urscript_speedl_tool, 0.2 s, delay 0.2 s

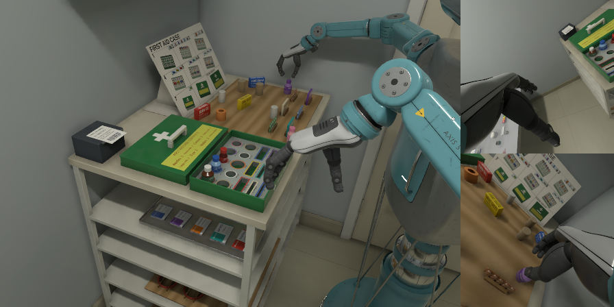R 275 571 1507, 0 100 -1, -92 0 40, 33, tips 15 23 125, 21 71 126, 4 71 125. L 147 387 502, 0 100 0, 99 0 -12, 96, tips 15 12 123, 21 -106 124, 4 -106 125. Base. Camera 680, 2 55 83, 100 -4 0

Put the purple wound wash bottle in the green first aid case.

speedl(in_tool([-0.017, 0.000, 0.013, 0.00, 0.00, 0.00]), a=5) # right
rq_move(165) # right
set_thumb([0.000, 0.000, 0.000]) # right
set_index([0.000, 0.000, 0.000]) # right
set_middle([0.000, 0.000, 0.000]) # right
speedl(in_tool([0.000, 0.000, 0.000, 0.00, 0.00, 0.00]), a=5) # left
rq_move(0) # left
set_thumb([0.000, 0.000, 0.000]) # left
set_index([0.000, 0.000, 0.000]) # left
set_middle([0.000, 0.000, 0.000]) # left
set_base([0.000, 0.000, 0.00])
